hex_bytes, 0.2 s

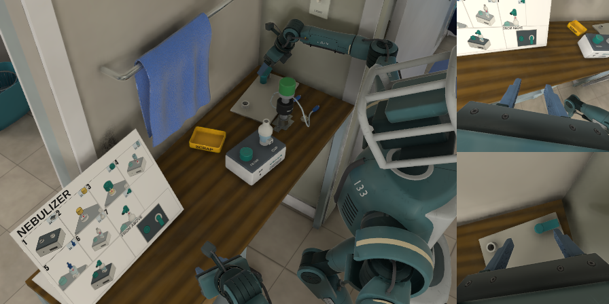R 152 1091 1439, -35 90 26, 59 0 81, 82. L -36 1023 569, -34 70 63, 88 -1 48, 48. Base. Camera 1196, 0 74 68, 100 -1 0

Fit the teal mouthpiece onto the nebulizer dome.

7D294883487C87E70E422800800800800800800912800800800
